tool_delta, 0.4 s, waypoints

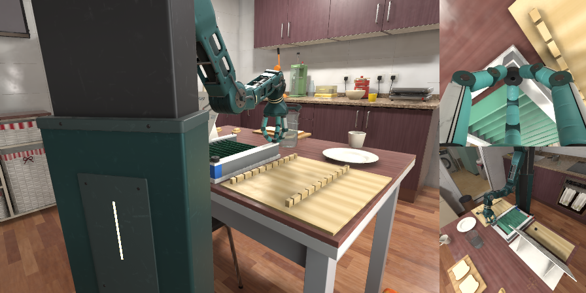R 219 235 977, 0 100 0, -43 0 -90, 21, tips 0 -18 152, 16 9 152, -17 10 153. Base. Camera 322, -1 26 97, 100 2 0

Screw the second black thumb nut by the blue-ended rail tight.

R499500499500500501508t500494500i504503501m495502500
